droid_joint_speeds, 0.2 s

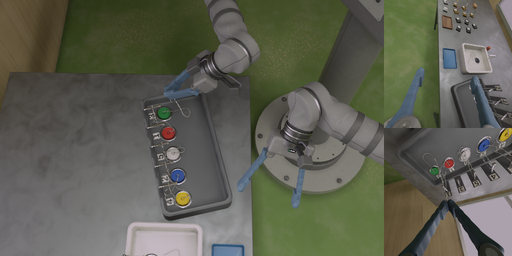R joints 83 9 -81 83 85 -130 -32, 679 -41 209, 61 -33 -72, 55 83 8, 0. L joints 80 53 -77 115 87 -121 -33, 608 328 211, 55 35 -76, 71 -67 21, 124. Camera 905 540 1278, -19 -39 -90, -87 49 -3

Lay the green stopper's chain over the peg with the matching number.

[0.06, -0.19, 0.09, -0.70, -0.41, 0.54, -0.69, 0.99, 0.00, 0.00, 0.00, 0.00, 0.00, 0.00, 0.00, 0.00]
